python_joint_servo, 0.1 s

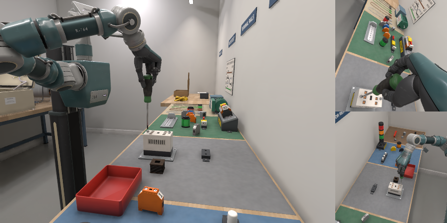R joints 114 66 -90 112 129 -70 -32, 431 -135 274, 3 9 -100, 18 98 9, 24, tips 15 26 124, 23 64 124, 6 67 125, -10 43 56, -22 42 51. Torso joints 596. Base. Camera 713 -770 302, -30 94 -19, 95 30 0
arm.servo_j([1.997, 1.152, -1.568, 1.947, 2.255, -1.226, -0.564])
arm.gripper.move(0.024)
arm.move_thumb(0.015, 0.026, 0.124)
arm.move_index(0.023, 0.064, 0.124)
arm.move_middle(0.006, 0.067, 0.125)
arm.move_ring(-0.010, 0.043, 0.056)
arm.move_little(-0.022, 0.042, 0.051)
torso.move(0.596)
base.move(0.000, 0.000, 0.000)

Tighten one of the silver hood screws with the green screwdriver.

arm.servo_j([1.891, 1.027, -1.497, 1.760, 2.439, -1.463, -0.988])
arm.gripper.move(0.009)
arm.move_thumb(0.016, 0.050, 0.116)
arm.move_index(0.023, 0.055, 0.122)
arm.move_middle(0.006, 0.053, 0.120)
arm.move_ring(-0.011, 0.043, 0.056)
arm.move_little(-0.021, 0.042, 0.051)
